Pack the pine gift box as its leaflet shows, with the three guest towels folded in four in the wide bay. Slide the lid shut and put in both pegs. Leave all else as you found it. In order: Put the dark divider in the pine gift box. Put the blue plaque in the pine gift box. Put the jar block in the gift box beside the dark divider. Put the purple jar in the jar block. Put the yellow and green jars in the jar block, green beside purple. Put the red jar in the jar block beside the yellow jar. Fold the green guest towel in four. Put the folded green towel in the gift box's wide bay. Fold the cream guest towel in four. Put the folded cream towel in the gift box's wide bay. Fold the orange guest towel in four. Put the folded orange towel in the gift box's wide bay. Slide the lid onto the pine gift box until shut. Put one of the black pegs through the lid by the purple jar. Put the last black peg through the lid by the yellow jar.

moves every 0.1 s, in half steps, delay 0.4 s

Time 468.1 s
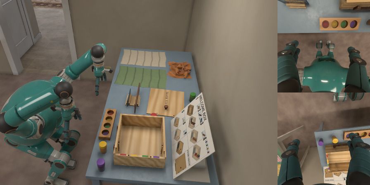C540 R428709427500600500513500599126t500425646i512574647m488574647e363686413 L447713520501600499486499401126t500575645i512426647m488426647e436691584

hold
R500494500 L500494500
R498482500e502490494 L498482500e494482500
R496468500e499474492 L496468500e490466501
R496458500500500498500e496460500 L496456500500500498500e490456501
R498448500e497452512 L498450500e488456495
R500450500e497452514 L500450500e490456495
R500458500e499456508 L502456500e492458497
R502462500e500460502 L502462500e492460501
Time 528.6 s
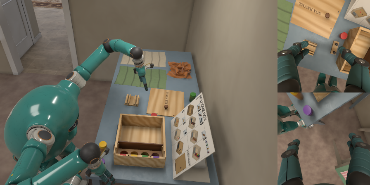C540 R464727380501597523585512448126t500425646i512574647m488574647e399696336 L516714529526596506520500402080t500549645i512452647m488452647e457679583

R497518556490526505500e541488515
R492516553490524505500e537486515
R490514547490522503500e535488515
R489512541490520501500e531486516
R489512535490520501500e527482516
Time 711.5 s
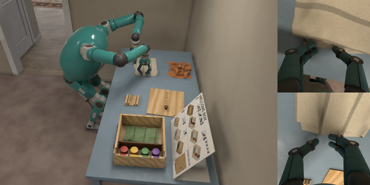C540 R519767634501600501598499519025t500479645i512520647m488520647e475701574 L499769688500600501519501402040t500532646i512472646m488477646e505695760

L498504506i500496501m500498500
Li500496501
Lt500500501i500496501
Li500495501
hold
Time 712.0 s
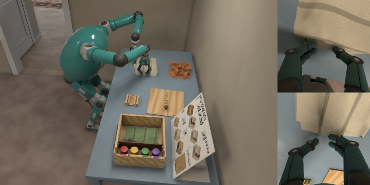C540 R519767634501600501598499519025t500479645i512520647m488520647e475701574 L499769690500600501519501402042t500531645i512473646m488471647e505695762

hold
R488496503t500502500i500498500m500498500 Li500496501
R477492508t500507498i500494498m500494498e494488496
R467490511500502500500t500504500i500495500m500495500e492482497
R459492513500504500500t500504500i500496500m500496500
R455498516502514500500t500502501i500497501m500497501
R455504518502524500500t500503500i500496500m500496500
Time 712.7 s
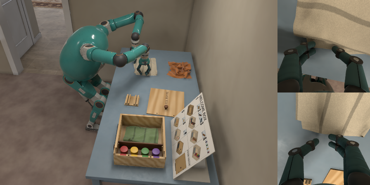C540 R517767635501600501598499519023t500479645i512520647m488520647e474701573 L499769690499600501519501402043t500531646i512470646m488471647e505695762

R457510518502528500500t500504500i500495500m500495500
R459510517502526502500t500504500i500495500m500495500 Li500497501
R459510517504526502500t500504500i500495500m500495500
R463512515504524500500t500504500i500495500m500495500
R477512510502516500500t500504500i500495500m500495500
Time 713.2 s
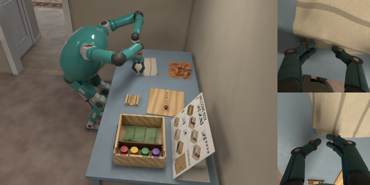C540 R506766639501600501600499507011t500485645i512513646m488513646e472698572 L499769690500600501519501402043t500531646i512470647m488471647e505695762

R488512505500508500500t500504500i500496500m500495500
R494512502t500504500i500497500m500497500
R498514500t500503499i500497499m500497499
R500516500t500509496i500492497m500492497
R502514500t500516491i500486493m500487493
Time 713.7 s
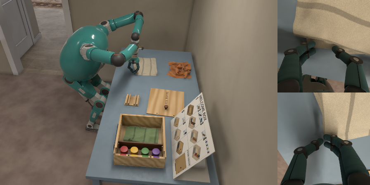C540 R497769642502600503599499487000t500491645i512506647m488507647e471698571 L499769690500600501519501402043t500531646i512470647m488471647e505695762

R500512500t500519489i500485492m500485492
R498510500500500502500t500517490 Lt500500499
hold
Rm500487494
hold
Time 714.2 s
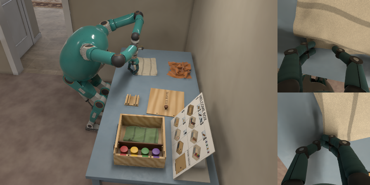C540 R497771643502600503599498486000t500496644i512502645m488502645e472700571 L499769690500600501519501402043t500531646i512470647m488471647e505695762

L500506502
L502506506t500500501
R498510500498500502500 L505506510e497498508
R498508500496500502500 L505506512e495494512
R498508500494500502500 L505508514e497502510
R498508500494500502500 L505508514
L505508514t500499500
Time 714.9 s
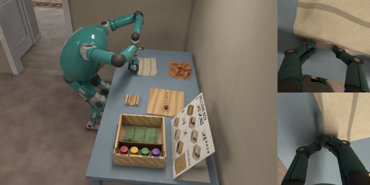C540 R497772643502600503599499486000t500497643i512501644m488501645e472700571 L499769690499600502519502402043t500531645i512471646m488471647e505695762

R498508500496500502500i500488494 L505508514
L505508514
L505508516
L505508516i500495501
L505508514t500498500
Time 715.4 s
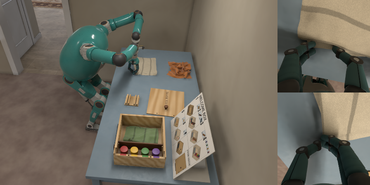C540 R497772643501600500599499486000t500497643i512501644m488501645e474699573 L500769693500600501519501402043t500531646i512471646m488471647e503694765

L505508514
L505508514
L505508514
Li500495501
hold
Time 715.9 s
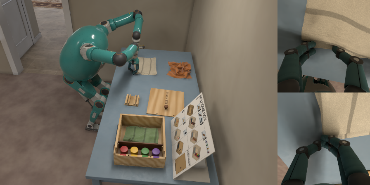C540 R497772643501600499599499486000t500497643i512501644m488501645e474699573 L501769696500600501519501402043t500531646i512471646m488471647e502695768

hold
R498502500 L498504502i500495501
R498494500 L494500502
R498486500 L492496501i500495501
R498478500i500488494 L492494501
R500468500t500509495i500493497m500493496 L492490499t500501500i500499500
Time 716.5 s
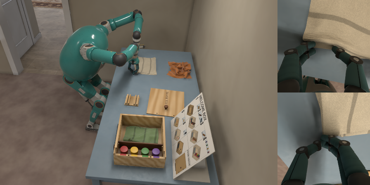C540 R497772643501600499599499486000t500497643i512501644m488501645e474699573 L502769697500600501519501402043t500530646i512471646m488471647e502695770

R500458500500498500500t500500499i500502500m500502500e492474503 L494488498i500503499
R502458502500494500500t500489502i500511501m500512501 L498486498i500504499
R502466506500488500500t500492502i500508501m500508501 L498484500t500501500
R503478510500480500500t500489502i500512501m500511501 L498476500
R503486514498472500500t500494501i500506501m500506501 L500470500
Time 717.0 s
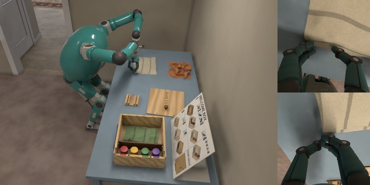C540 R497766643500600498599499486000t500497643i512501645m488501645e473697573 L500768698499600502519502402044t500530645i512466647m488471647e502694770

R503488516500468500500t500494501i500507501m500507501 L506470498i500501500e492478503
R503490516500466502500t500496500 L512472497e494482498
R503490514500466502500t500496500i500505500m500505500 L522476494500504500500
R503490516500466500500t500496500i500504500 L531480491500508502500
R503490516500468500500i500504500m500503500 L539482489500510502500
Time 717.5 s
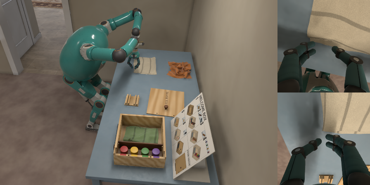C540 R497759645501600498600499504011t500485645i512513646m488513646e473693575 L499761697499600501519502402043t500531645i512470647m488471647e500691770

R503490516500468500500t500496500i500504500m500504500 L545484488500512500500
R503490514500468500500e507494513 L549486488500512500500
R503490514500466500500t500496500i500503500m500504500e507494515 L549488488500512500500
R505490516500466500500e507496511 L547488486500510500500
R503490516500468500500t500497500i500503500m500503500 L547486486500510500500
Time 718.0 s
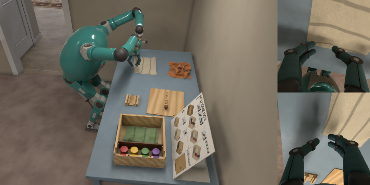C540 R498756649501600499594499535022t500480646i512519647m488519647e476693578 L507755695498600501513502401043t500531645i512470647m488471647e500689769

R503490516500468500500 L549486486500512500500
R505492518498468500500t500497500i500503500m500503500 L547490484500510500500
R508496523500468500500t500498500 L544494478500510500500
R509502531500468500500t500498500i500502500m500502500 L540498477500508500500
R513508537500468500500 L538504471500508500500
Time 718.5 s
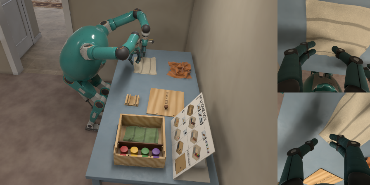C540 R499753653502600499578499562031t500475645i512523647m488524647e478692582 L520751692498600502503502400043t500531645i512470647m488471647e502690764

R515510541500466500500t500499500i500502500m500502500 L535510467500506500500
R516510543500466500500t500499500 L535514463500506500500
R514510545500468500500t500498500i500502500 L535514463500506498500
R514510545500468500500e518506543 L531512465500506498500e506506455
R516510543500468500500m500501500e515504541 L529510468500506498500e504504455
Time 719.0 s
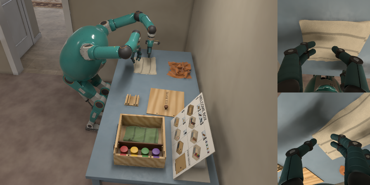C540 R502753662502600499555499583037t500472645i512526647m488526647e482694588 L532750685497600502494502400043t500531645i512470647m488471647e506692755

R515510539500470500500i500501500 L526508470
R513510535500474500500 L522508476500504500500
R508508527500480500500 L517508483
R505504518502486500500 L511504489
R503500508
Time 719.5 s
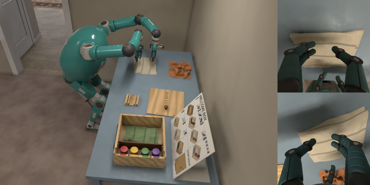C540 R506756674502600500527500596040t500471646i512528647m488528647e488696600 L541753676497600502489502401043t500531645i512470647m488471647e508695742

R500500502500498500500 L500500498
hold
hold
R500512500 L498512502498502498500
R500526498 L494524502
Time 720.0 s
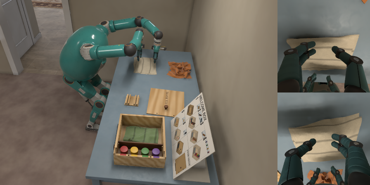C540 R508757679502600501513499599041t500470646i512529647m488528647e490698605 L544755672497600503487502401043t500531645i512470647m488471647e508697735

R500536498 L492536505
R500542498 L491542507
R500540498502502498500 L490538505
R498534498 L494532504
R498524498 L496524502
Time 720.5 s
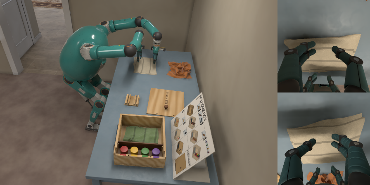C540 R508761679502600500513499599041t500470646i512529647m488528647e490700605 L543758672498600502486501401043t500531645i512470647m488471647e509698737

R500518500e502502502 L498518500
R500516500 L498516500e500504502
R500514500 L498514500500502500500
R500510500 L500510500
L500510500500500500500
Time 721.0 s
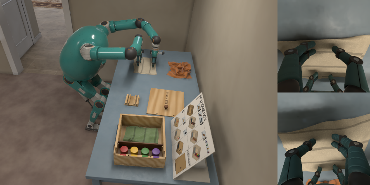C540 R507770678503600501514499599041t500470646i512529647m488528647e491705604 L541767674498600502486501401043t500531645i512470647m488471647e510702739

Li500501500
Rm500501500
hold
L500508500
R500508498m500500499 Lt500498500i500503500m500503500
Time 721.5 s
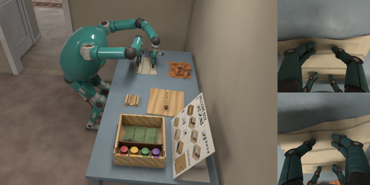C540 R507771678503600501514498599041t500470645i512528646m488528647e491705605 L541769673499600501486501401043t500530645i512470646m488471647e510703740

Rt500506499i500497500m500496499 Lt500493499i500506499m500506499
Rt500511497i500492498m500491498 Lt500485496i500511497m500512497
Rt500516496i500488498m500488498 Lt500480494i500515496m500515496
Rt500515495i500487497m500488497 Li500512497
Rt500511497i500490498m500491498 Lt500494499i500507500m500507499
Rt500504500i500494500m500495500 Lt500500502i500502501m500502501
Rt500498502i500499501m500499501 Lt500505503i500499502m500498502
R500500500t500496503i500501502m500501502 Lt500509504i500494503m500494503
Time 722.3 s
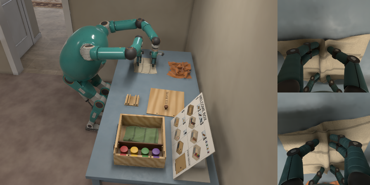C540 R507771678503600502514498599021t500482643i512521644m488519645e491705604 L541769673499600501486501401015t500514641i512482643m488482644e510703739

Ri500502502 L500502500t500512504i500492503m500491503
Rt500496502i500502502m500502501 Lt500511503i500491502m500491502
Rt500497502m500502501 Lt500510503i500492502m500492502
Lt500509502i500493502m500493501
Rt500497501m500502501 Lt500509502i500494502
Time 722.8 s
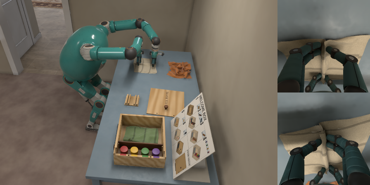C540 R507772678503600501514498599011t500486643i512515644m488514644e491705605 L541769673499600501486501401014t500515643i512484645m488484645e510703739

Rt500497501 Lt500504501i500497501m500498500
Rt500496501i500503501m500503501 Lt500495499i500503499m500505499
Rt500495502i500505502m500505501 Lt500487497i500509498m500511498
Rt500494502i500506502m500506501 Lt500480493i500514495m500516495
Rt500494502i500506502m500506501 Lt500482493i500514495m500514495
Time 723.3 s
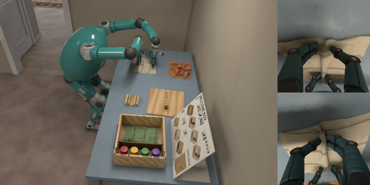C540 R507771678503600501514498599014t500484644i512515645m488515645e491705605 L541769673499600501486501401032t500525645i512477647m488475647e510703739

Rt500494501i500506502m500505501 Lt500491497i500508498m500508498
Rt500494501i500506502m500504501 Lt500501502i500501501m500501501
Rt500496501i500504502m500501501 Lt500503503i500499502m500499502
Rt500498501i500503501m500501500 Lt500507503i500496502m500496502
Rt500505499i500498500m500496499 Lt500510504i500492503m500492503
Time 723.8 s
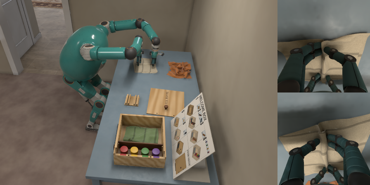C540 R507771678503600501514498599021t500481645i512518646m488520646e491705605 L541770674499600502486501401000t500507639i512489642m488490642e510703739

Rt500510497i500494498m500493498 Lt500511504i500491503m500491503
Rt500512496i500492498m500491497 Lt500510503i500492503m500492502
Rm500493498 Lt500510503i500493503m500493502
Rt500503500i500497500m500497500 Lt500509502i500494502m500494501
Lt500500501i500499500m500501500
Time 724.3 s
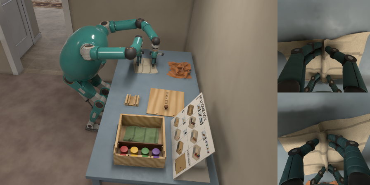C540 R507771678503600501514498599022t500480645i512518646m488520646e491705605 L541769673499600501486501401010t500513643i512486645m488486645e510703739

Rt500499501m500501501 Lt500493498i500505498m500506498
Rt500499501i500500501 Lt500486496i500509497m500511497
Rt500498501 Lt500483494i500512496m500513496
Rt500501500i500498500m500499500 Lt500484493i500512496m500513495
Lt500491496m500509497
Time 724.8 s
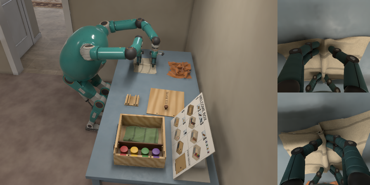C540 R507771678503600501514498599007t500488643i512513644m488513645e491705605 L541769673499600501486501401022t500520645i512481646m488480647e510703739

Rt500507498i500494499m500495499 Lt500493497i500507498
Rt500512495i500490497m500490497 Lt500494498i500506499m500506499
Rt500515493i500487496m500489496 Lt500490496i500509497m500509497
Rt500514493i500487495m500489495 Lt500488494i500510496m500511496
Ri500488495m500490496 Lt500487494i500511496
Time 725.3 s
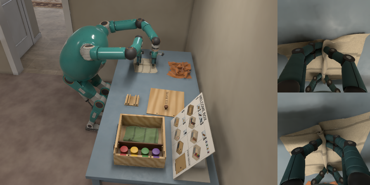C540 R507771678503600501514498599007t500488643i512512645m488512645e491705605 L541769674499600502486501401000t500507641i512490643m488491644e510703739

Rt500512495i500488496
Lm500511496
hold
Rt500513494i500487495m500489496 Lm500512495
Lt500487493i500512495
hold
Rm500488495
hold
Rt500514493i500486494
hold
R500498500 L502498500
